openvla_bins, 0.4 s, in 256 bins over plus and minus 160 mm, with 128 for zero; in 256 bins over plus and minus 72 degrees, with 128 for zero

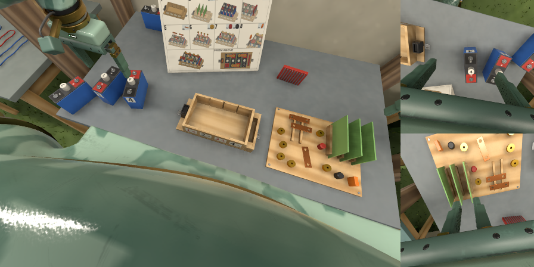R 489 -53 390, 0 38 92, -95 -29 12, 24. L -256 -182 434, 0 38 93, -95 -30 12, 110. Base. Head 19 68. Camera 566, 0 -38 -92

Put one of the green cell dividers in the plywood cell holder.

128 139 154 128 128 128 55 128 139 154 128 128 128 255 128 128 128 128 128
